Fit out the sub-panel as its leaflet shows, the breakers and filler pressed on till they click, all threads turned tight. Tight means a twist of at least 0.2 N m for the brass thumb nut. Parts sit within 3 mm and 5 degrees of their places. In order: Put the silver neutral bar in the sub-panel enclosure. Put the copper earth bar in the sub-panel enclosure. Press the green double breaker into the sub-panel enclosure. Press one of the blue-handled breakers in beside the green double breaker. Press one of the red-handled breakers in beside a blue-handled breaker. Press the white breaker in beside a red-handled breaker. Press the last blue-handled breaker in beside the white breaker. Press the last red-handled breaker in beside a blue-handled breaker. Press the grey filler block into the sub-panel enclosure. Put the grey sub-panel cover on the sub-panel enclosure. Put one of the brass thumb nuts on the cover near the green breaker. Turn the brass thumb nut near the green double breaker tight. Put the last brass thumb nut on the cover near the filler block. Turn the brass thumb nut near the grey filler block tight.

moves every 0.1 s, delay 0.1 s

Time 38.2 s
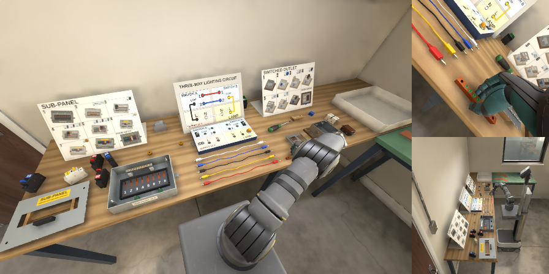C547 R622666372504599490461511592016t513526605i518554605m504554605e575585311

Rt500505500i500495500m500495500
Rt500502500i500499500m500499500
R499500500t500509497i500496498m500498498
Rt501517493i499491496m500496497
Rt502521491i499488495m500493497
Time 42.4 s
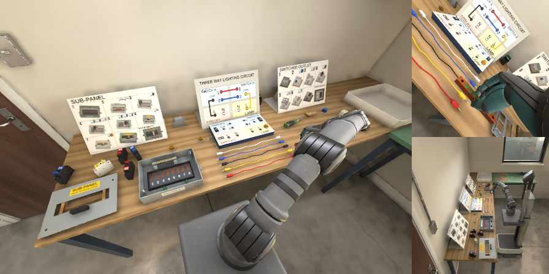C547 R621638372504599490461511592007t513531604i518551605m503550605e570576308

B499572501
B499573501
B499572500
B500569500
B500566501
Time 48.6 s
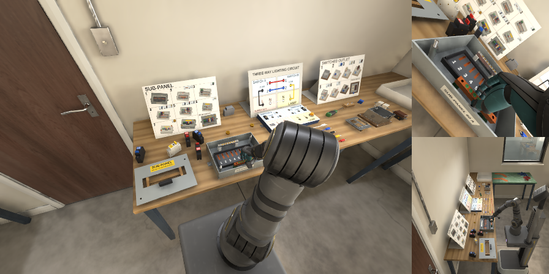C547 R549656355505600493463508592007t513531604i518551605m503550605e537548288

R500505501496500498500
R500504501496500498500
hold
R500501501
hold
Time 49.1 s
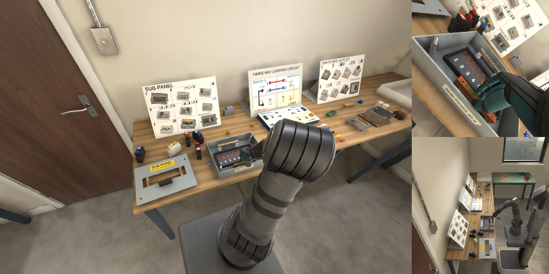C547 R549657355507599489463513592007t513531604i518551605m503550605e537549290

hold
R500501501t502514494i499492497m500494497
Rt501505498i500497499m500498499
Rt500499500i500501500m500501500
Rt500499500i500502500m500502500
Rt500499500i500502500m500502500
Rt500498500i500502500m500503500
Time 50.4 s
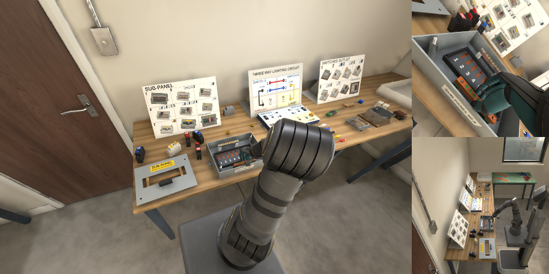C547 R549658355507599488463514592012t513529604i518553605m503554605e538549290

R500500500
R500498500
R500495500500500500500t500495501
R500485500t500495501
R500473500
R496460502
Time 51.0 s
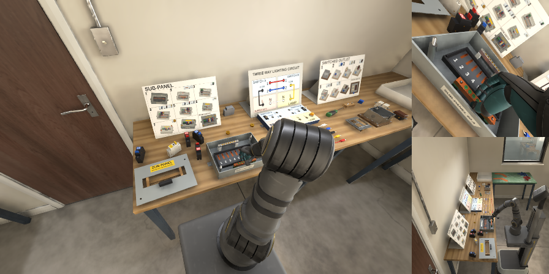C547 R548656355507599487463515592015t513526604i518553605m503554605e537549290

R490454506501500501500t499500500
R477457514501501502500t500501500i500501500
R464466521502502503500
R451478529503503504500t500501500
R444485533504504504500
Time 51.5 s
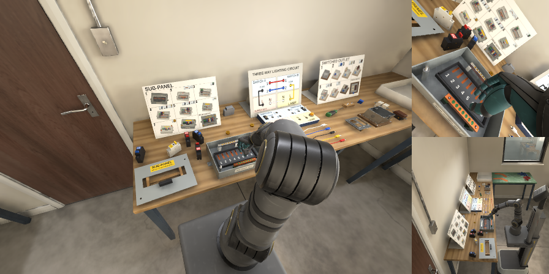C547 R542640359506599489463512592017t513524605i518553605m503554605e531546281

R439490536505504504500
R438491537505505504500
R437491536505505505500
R437491536505504505500
R438491535505504505500
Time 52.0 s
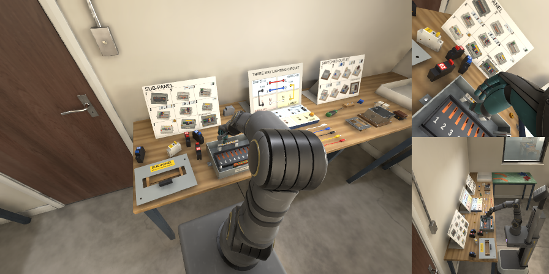C547 R521636372501600494468506595017t513525605i518554605m503554605e529547285

R442492533505504504500
R453493527505503504500
R466495519
R480497511502501502500
R491499505501501501500
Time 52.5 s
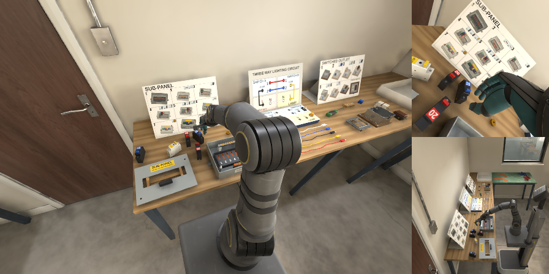C547 R498633385495600500473498596017t513525605i518554605m503554605e526549294

hold
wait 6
R501500500
hold
hold
hold
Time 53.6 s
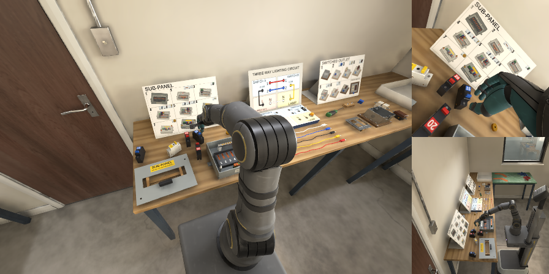C547 R494632387494600502474497596017t513525605i518554605m503554605e525550295

B500499500
B500495500
B500489500
B501483500
B501478499
B501472499
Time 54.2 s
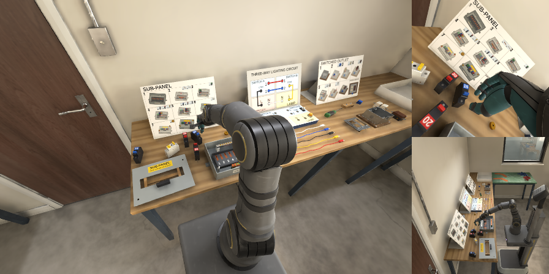C547 R494632387494600502474497596017t513525605i518554605m503554605e525550295

B501467499
B501462499
B501457499
B502452499
B502448499
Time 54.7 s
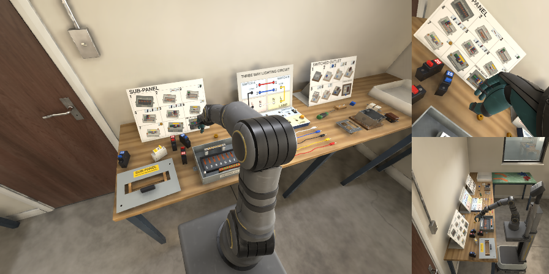C547 R494632387494600502474497596017t513525605i518554605m503554605e526550295

B502444499
B502440499
B502436498
B502433498
B502431498
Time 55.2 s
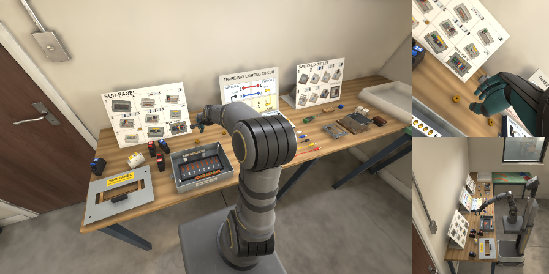C547 R494632387494600502474497596017t513525605i518554605m503554605e525550295

B502428499
B503426498
B503425498
B503424498
B502424499
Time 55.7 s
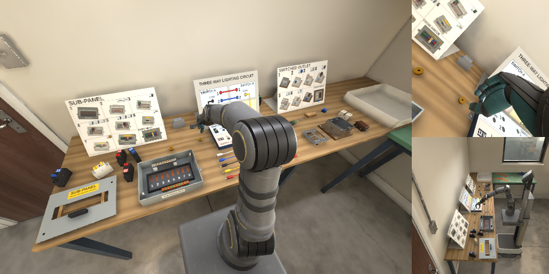C547 R494632387494600502474497596017t513525605i518554605m503554605e525550295

B502423498
B502424498
B503424498
B503425498
B503427498
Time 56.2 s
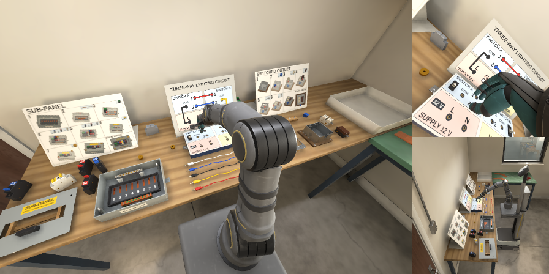C547 R494632387494600502474497596017t513525605i518554605m503554605e525550295

B502429499
B502432499
B502434498
B502438498
B502441499
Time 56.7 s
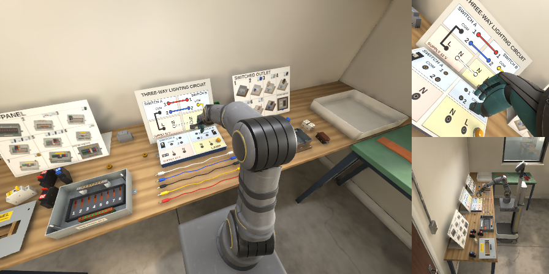C547 R494632387494600502474497596017t513525605i518554605m503554605e525550295

B502445499
B502449499
B501454499
B501458499
B501463499
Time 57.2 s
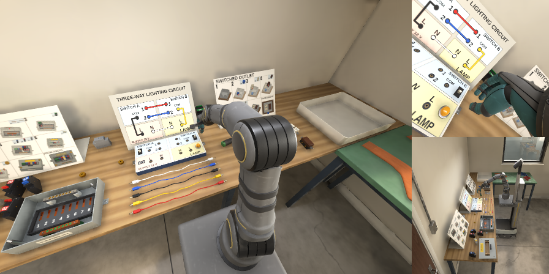C547 R494632386494600502474497596017t513525605i518554605m503554605e525550294

B501469499
B501475499
B501480499
B501485500
B500491500
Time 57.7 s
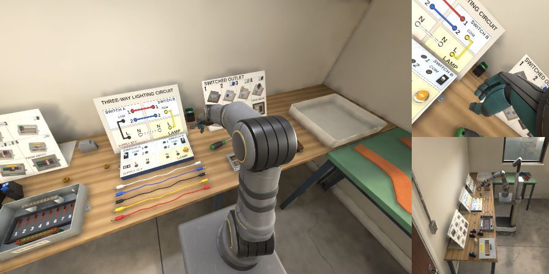C547 R494632387494600502474497596017t513525605i518554605m503554605e525550295

hold
hold
hold
hold
hold
